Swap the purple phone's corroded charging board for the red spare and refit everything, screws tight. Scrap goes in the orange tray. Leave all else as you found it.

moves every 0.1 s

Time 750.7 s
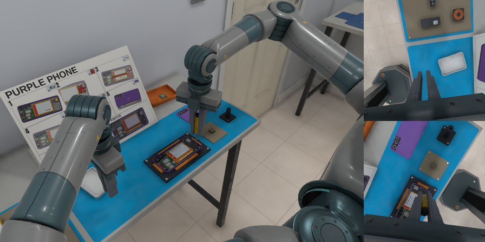C541 R511657413500600500585500447014e577582466 L452654354500600500431500573013e450602271

R501505499499571501500
R501505499499571500500
R501505499500571500500
R501505499500571501500
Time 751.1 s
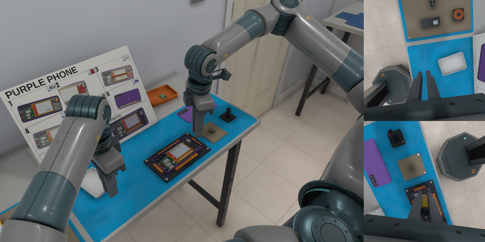C541 R511657413500600500516500401014e577577464 L452654354500600500431500573013e450602271

R501505499500571501500e500483492
R500505499500572501500e500482491
R500505499500573501500e499481489
R500505500500574501500e499481488
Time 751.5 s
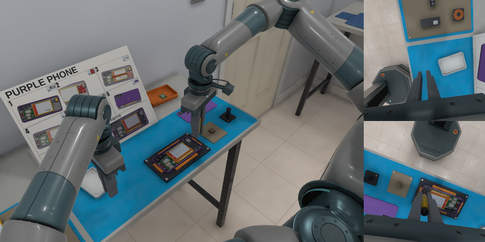C541 R511657412500600500435500424014e578569461 L452654354500600500431500573013e450602271

R500505500500574501500e499480487
R500505500500575501500e499479486
R500505500500575500500e498478483
R500505500500575500500e498477481
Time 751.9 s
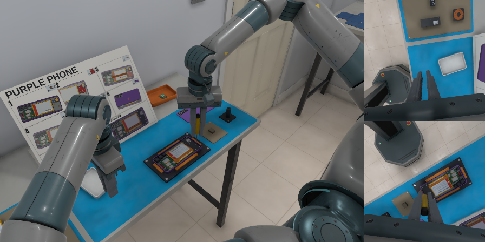C541 R511657412500600500400500503014e578561456 L452654354500600500431500573013e450602271

R500505501500567500500
R501505501500545501500
hold
hold
